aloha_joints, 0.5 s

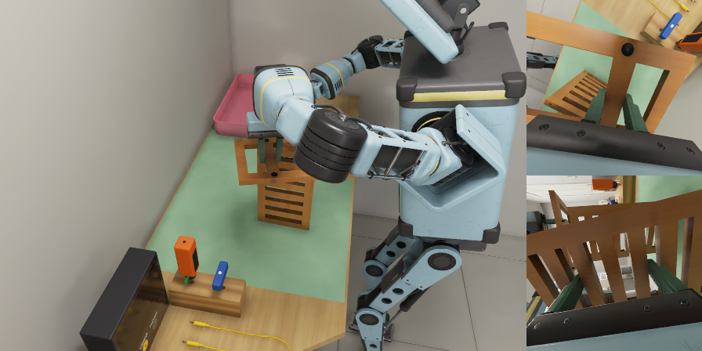R joints 76 52 -92 99 -16 50 -26, 389 -90 213, -19 97 -17, 18 -13 -98, 102. L joints 138 47 -117 115 -68 82 -5, 401 226 356, 0 1 -100, 91 42 0, 30. Torso joints 500. Base. Camera 163 1034 992, 23 -73 -64, -95 -30 0
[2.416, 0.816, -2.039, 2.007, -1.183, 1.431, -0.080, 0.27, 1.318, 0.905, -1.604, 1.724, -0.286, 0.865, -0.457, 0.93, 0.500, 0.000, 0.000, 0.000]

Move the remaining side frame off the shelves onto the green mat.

[2.368, 0.895, -2.074, 2.018, -1.253, 1.410, -0.444, 0.10, 1.526, 0.967, -1.703, 1.746, -0.514, 1.036, -0.456, 0.60, 0.499, 0.000, 0.000, 0.000]
